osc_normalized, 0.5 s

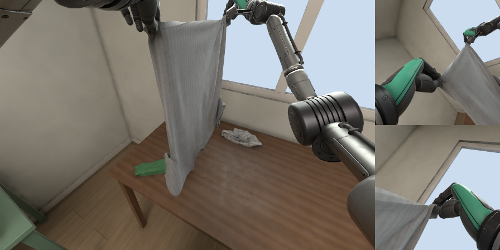R 781 -327 1487, 85 5 -53, 53 3 85, 0, tips 17 38 125, 21 52 126, 5 49 125, -12 47 121, -28 49 109. L 446 -27 1488, 66 -15 -73, -72 16 -68, 0, tips 15 -44 123, 22 -51 126, 4 -48 125, -13 -47 122, -28 -49 110. Base. Head -12 38. Camera 85 -18 1523, 77 -16 -62, -21 -98 0

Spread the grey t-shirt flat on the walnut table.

[-0.162, -0.193, -0.265, -0.003, 0.102, -0.035, 1.00, 0.000, 0.000, 0.000, 0.000, 0.000, 0.000, 0.000, 0.000, 0.000, 0.000, 0.000, 0.000, 0.000, 0.000, 0.000, -0.158, -0.183, -0.275, 0.030, 0.085, -0.097, 1.00, 0.000, 0.000, 0.000, 0.000, 0.000, 0.000, 0.000, 0.000, 0.000, 0.000, 0.000, 0.000, 0.000, 0.000, 0.000, 0.000, 0.000, 0.000, 0.000, 0.000]
